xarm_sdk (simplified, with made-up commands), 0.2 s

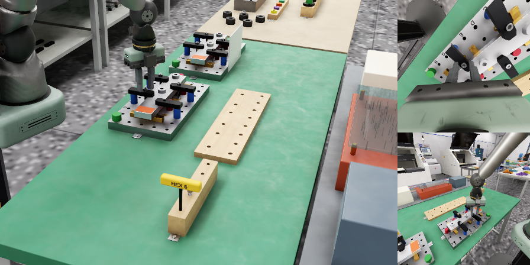R 292 -257 908, 0 0 -100, 95 -32 0, 25. Base. Camera -693 -1235 1547, 68 53 -50, 63 -78 3
arm.set_servo_cartesian([291.6, -256.7, 907.5, -180.0, -0.2, 71.4])
arm.set_gripper_position(195)
base.move(0.0, 0.0, 0.0)

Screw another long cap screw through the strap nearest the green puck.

arm.set_servo_cartesian([291.8, -256.6, 907.5, -180.0, -0.2, 91.8])
arm.set_gripper_position(1)
base.move(-0.2, 0.0, 0.0)
